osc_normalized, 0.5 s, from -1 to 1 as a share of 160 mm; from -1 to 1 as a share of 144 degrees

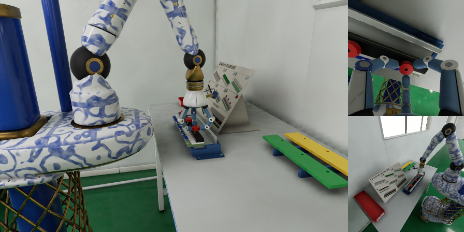R 389 66 80, 0 0 -100, -14 -99 0, 36, tips 0 -26 133, 23 13 133, -23 13 132. Base. Camera 176 -765 406, 15 94 -30, 98 -17 -4

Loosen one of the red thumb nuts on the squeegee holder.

[0.000, -0.005, -0.003, 0.000, -0.003, -0.346, 0.67, 0.000, 0.021, 0.001, -0.043, -0.025, 0.001, 0.040, -0.030, -0.001, 0.000, 0.000, 0.000]
